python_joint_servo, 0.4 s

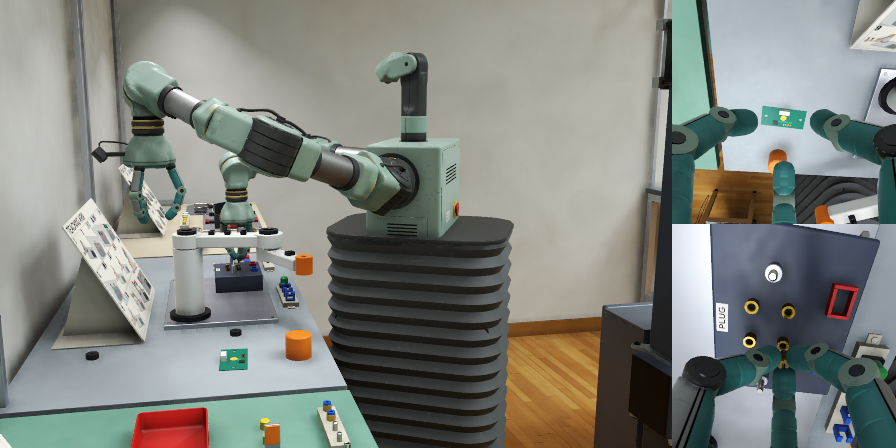R joints 94 17 -96 89 -118 102 33, 514 -34 88, -1 0 -100, -99 -13 1, 6, tips 0 -11 147, 9 5 146, -9 5 147. L joints 138 69 -117 84 -132 142 -70, 419 521 297, 0 0 -100, 89 -45 0, 45, tips 0 30 147, 26 -15 146, -26 -15 146. Torso joints 334. Base. Camera -338 1688 522, 31 -93 -18, -95 -31 -1
right.servo_j([1.641, 0.290, -1.677, 1.559, -2.057, 1.788, 0.579])
right.gripper.move(0.006)
right.move_thumb(0.000, -0.011, 0.147)
right.move_index(0.009, 0.005, 0.146)
right.move_middle(-0.009, 0.005, 0.147)
left.servo_j([2.407, 1.204, -2.034, 1.457, -2.299, 2.482, -1.213])
left.gripper.move(0.045)
left.move_thumb(0.000, 0.030, 0.147)
left.move_index(0.026, -0.015, 0.146)
left.move_middle(-0.026, -0.015, 0.146)
torso.move(0.334)
base.move(0.000, 0.000, 0.000)

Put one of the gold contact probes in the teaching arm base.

right.servo_j([1.638, 0.284, -1.680, 1.561, -2.061, 1.779, 0.561])
right.gripper.move(0.000)
right.move_thumb(0.000, -0.006, 0.144)
right.move_index(0.002, 0.001, 0.142)
right.move_middle(-0.002, 0.001, 0.143)
left.move_thumb(0.000, 0.031, 0.147)
left.move_index(0.027, -0.015, 0.146)
left.move_middle(-0.027, -0.015, 0.146)
